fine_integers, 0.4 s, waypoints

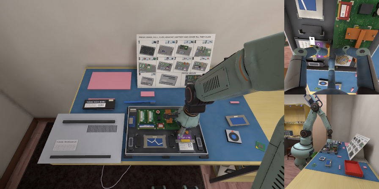R 327 23 43, 0 0 -100, 90 -43 0, 22, tips 0 -19 132, 16 9 132, -16 9 132. Base. Head 0 52. Camera 50 210 648, 62 0 -79, 0 -100 0
32748,2330,4292,-26600,-16700,83,2174,0,-1938,13211,1592,936,13184,-1629,930,13189,0,0,0,-7,9076

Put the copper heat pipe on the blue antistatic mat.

39063,3383,4308,-30285,-8489,-41,2301,0,-1932,13285,1702,1017,13268,-1710,934,13247,15,-1,-1,-11,9075
